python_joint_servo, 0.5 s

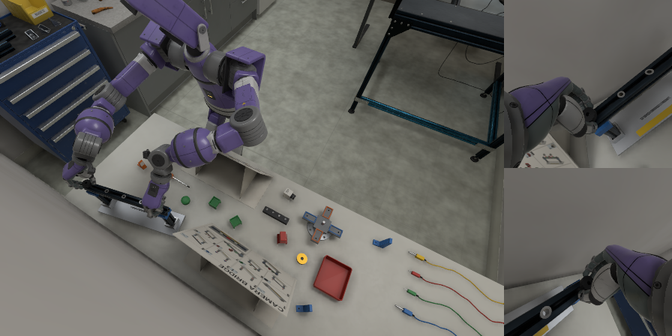R joints 93 17 -59 70 25 -101 79, 655 -149 209, 0 0 -100, 71 -70 1, 29, tips 16 25 124, 24 69 125, 6 69 125, -10 43 56. L joints 131 39 -120 101 63 -57 79, 586 152 209, 0 -1 -100, -100 -9 1, 28, tips 15 -26 124, 24 -68 125, 6 -69 125, -11 -43 56. Torso joints 460. Base. Camera 725 619 1063, -45 -25 -85, -50 87 1
right.servo_j([1.629, 0.301, -1.037, 1.213, 0.439, -1.765, 1.387])
right.gripper.move(0.029)
right.move_thumb(0.016, 0.025, 0.124)
right.move_index(0.024, 0.069, 0.125)
right.move_middle(0.006, 0.069, 0.125)
right.move_ring(-0.010, 0.043, 0.056)
left.servo_j([2.289, 0.679, -2.090, 1.755, 1.102, -0.992, 1.376])
left.gripper.move(0.028)
left.move_thumb(0.015, -0.026, 0.124)
left.move_index(0.024, -0.068, 0.125)
left.move_middle(0.006, -0.069, 0.125)
left.move_ring(-0.011, -0.043, 0.056)
torso.move(0.460)
base.move(0.000, 0.000, 0.000)

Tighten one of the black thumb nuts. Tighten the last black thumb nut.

right.servo_j([1.570, 0.550, -0.978, 1.376, 0.854, -1.283, 0.489])
right.gripper.move(0.039)
right.move_thumb(0.015, 0.020, 0.124)
right.move_index(0.024, 0.074, 0.125)
right.move_middle(0.007, 0.074, 0.126)
right.move_ring(-0.010, 0.040, 0.065)
left.servo_j([2.217, 0.373, -2.033, 1.466, 1.290, -1.575, 2.137])
left.gripper.move(0.040)
left.move_thumb(0.015, -0.019, 0.124)
left.move_index(0.024, -0.074, 0.125)
left.move_middle(0.006, -0.074, 0.125)
left.move_ring(-0.010, -0.041, 0.064)
